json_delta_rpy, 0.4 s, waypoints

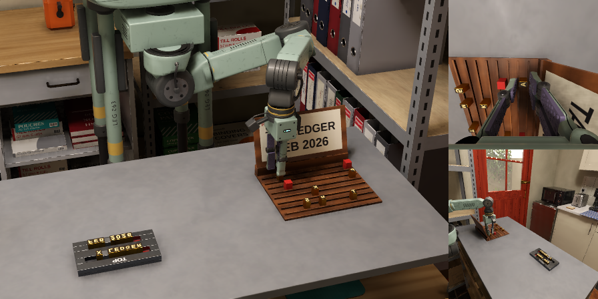R 560 176 49, 0 0 -100, -100 3 0, 23. Base. Camera 1943 -467 998, -81 29 -51, 34 94 0

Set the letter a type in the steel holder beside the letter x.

{"arm": {"position": {"x": -0.3, "y": -0.1, "z": -9.2}, "rotation": {"roll": -0.1, "pitch": 0.0, "yaw": 0.0}}}
